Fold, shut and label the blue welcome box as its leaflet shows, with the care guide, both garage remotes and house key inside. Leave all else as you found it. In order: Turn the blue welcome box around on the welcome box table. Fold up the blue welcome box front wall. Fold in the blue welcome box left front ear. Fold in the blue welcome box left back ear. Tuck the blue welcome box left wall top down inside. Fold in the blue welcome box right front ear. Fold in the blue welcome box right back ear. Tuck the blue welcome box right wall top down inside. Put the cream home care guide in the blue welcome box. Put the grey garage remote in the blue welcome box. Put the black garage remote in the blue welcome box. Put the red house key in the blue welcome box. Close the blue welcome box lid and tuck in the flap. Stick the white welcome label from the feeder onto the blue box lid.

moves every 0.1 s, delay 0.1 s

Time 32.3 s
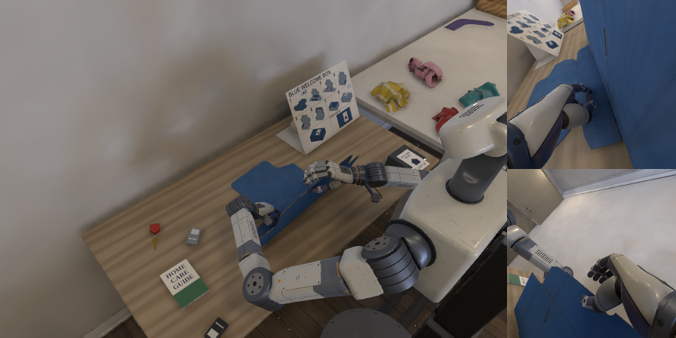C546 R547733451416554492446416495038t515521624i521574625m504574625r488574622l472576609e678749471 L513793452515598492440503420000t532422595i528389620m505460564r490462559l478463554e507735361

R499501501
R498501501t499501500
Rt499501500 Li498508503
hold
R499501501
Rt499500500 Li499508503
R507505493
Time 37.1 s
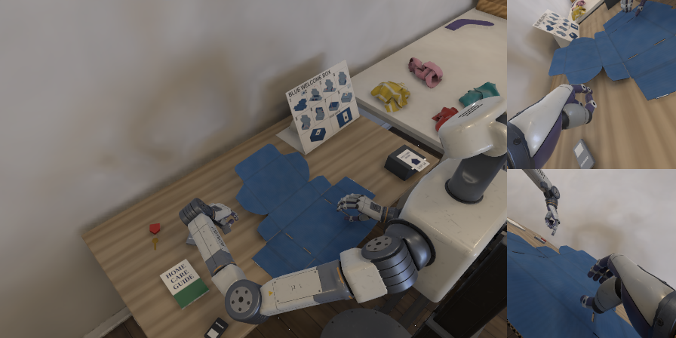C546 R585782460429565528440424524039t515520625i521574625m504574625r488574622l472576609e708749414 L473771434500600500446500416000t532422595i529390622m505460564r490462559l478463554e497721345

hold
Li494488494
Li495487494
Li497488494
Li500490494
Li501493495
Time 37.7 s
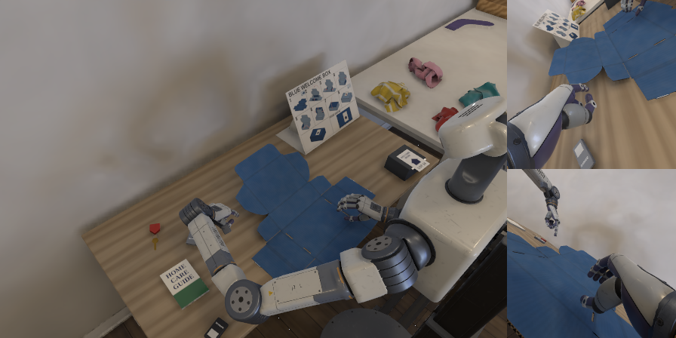C546 R585782460429565528440424524039t515520625i521574625m504574625r488574622l472576609e708749414 L473771434500600500446500416000t532422595i525377615m505460564r490462559l478463554e497721345

Li501495496
Li501495496
Li500495496
Li500495496
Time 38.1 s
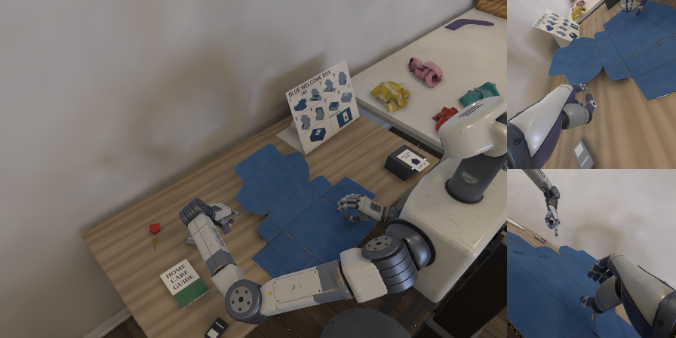C546 R585782460429565528440424524039t515520625i521574625m504574625r488574622l472576609e708749414 L473771434500600500446500416000t532422595i525371611m505460564r490462559l478463554e497721345

Li500495496
Li501496496
Li501496496
Li501496496
R500504501t500513500i500488500m500488500r500488500l500488500 L496511502498498501500
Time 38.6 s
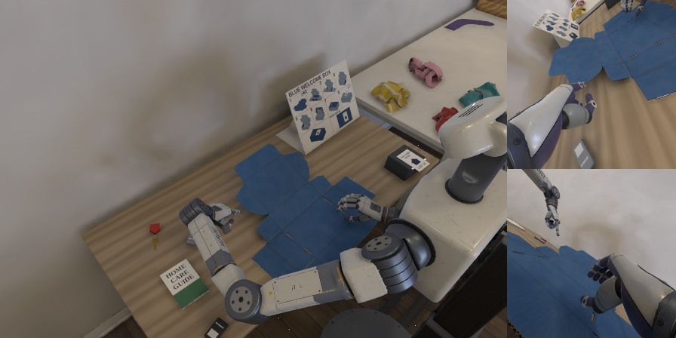C546 R585782460429565528440424524039t515520625i521574625m504574625r488574622l472576609e708749414 L473771434500600500446500416000t532422595i526365607m505460564r490462559l478463554e497721345

R500513504l500487500 L490530506495494503500
R500518505500499500500t500513500i500488500m500488500r500488500l501488500 L489541511494493504500i500496495
R500516505t500505498i500498499m500499499 L494539516496495503500i500496495
R501510503500499500500t501514496i500493498m500496499r500496500l500497500 L500528517498498502500
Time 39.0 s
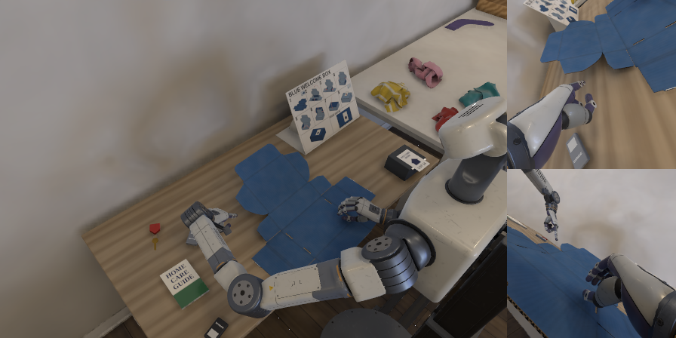C546 R585787461429564527440424523012t515534625i521561625m504562625r488561622l473562609e707750416 L469785438497600493453492412000t532422595i526363604m505460564r490462559l478463554e499725353

Rt500504499i500497500m500498500 L503517513i500496495
Rt501510497i500493499m500495499 L507508512
Rt502515494i499491497m500495498 L512503516i501496495
Rt500499501i499500500m500499500 L516500519500500500500
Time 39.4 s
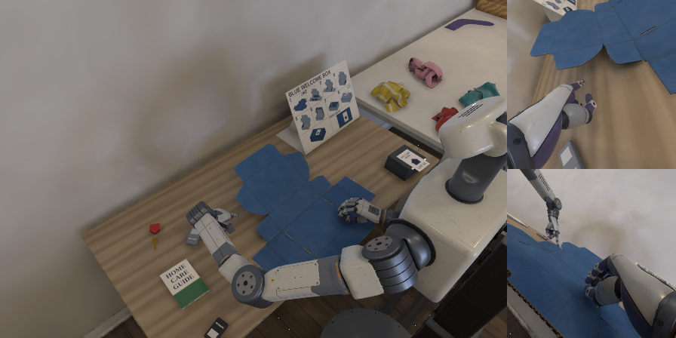C546 R585788461428564527440423523000t516545621i521555624m504558624r488559622l472561609e707750417 L472790444496600492454491412000t532422595i526362603m505460564r490462559l478463554e500727359

Rt499495502i500501501 L518499520i501496495
R500501500t499490503i500503501 L514499515i500496495e500499507
L508499508
R499502500 Li500496495
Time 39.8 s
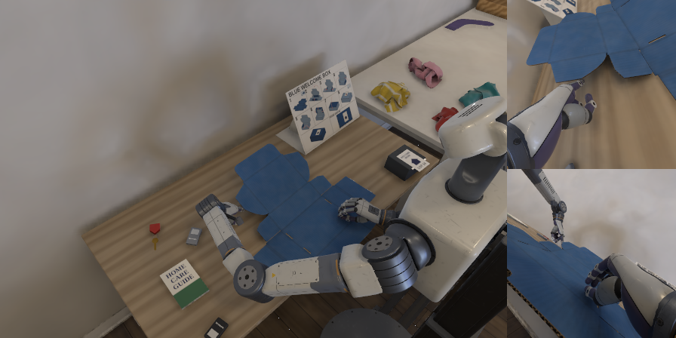C546 R585789461428564527440424523006t515537624i521558625m504558625r488559622l472561609e707750417 L477789450496600492454491412000t532422595i526360602m505460564r490462559l478463554e501727362

R499505500
R500508500 Li501496495
R500509500t500497501
R500509500t500493502 Li501496495
